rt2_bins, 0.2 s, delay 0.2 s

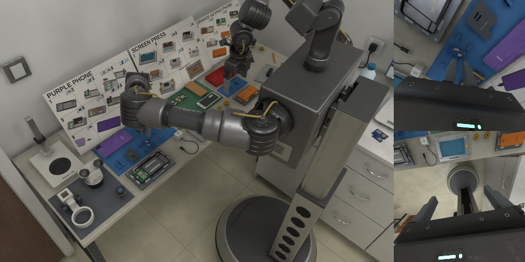R 317 -8 1153, 0 0 -100, 0 -100 0, 110. L 589 243 888, -1 0 -100, 95 32 -1, 16. Base. Camera -163 841 1967, 41 -52 -75, -78 -62 0

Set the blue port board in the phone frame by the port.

0 128 128 128 128 128 128 0 128 129 120 116 131 127 218 128 128 128
